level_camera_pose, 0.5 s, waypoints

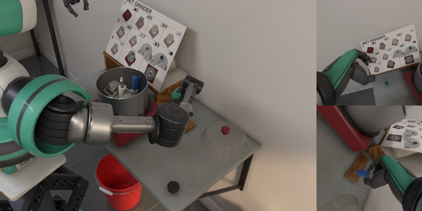R 111 943 1036, 33 93 13, -66 14 73, 12, tips 15 27 125, 15 66 126, 7 43 74, -10 41 66, -21 39 60. L -333 646 1336, 40 91 -11, -66 21 -72, 40, tips 15 -19 124, 24 -74 125, 7 -74 125, -10 -40 66, -22 -39 59. Base. Camera 1050, 0 67 75, 100 0 0
R528736509533593513434514573012t500500500i500500500m500500500r500500500l500500500 L417662584540591489434521428040t500500500i500500500m500500500r500500500l500500500 B500500500

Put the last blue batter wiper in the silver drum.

R528738509534593513434514574000t500507499i501490500m500500499 Li500499500
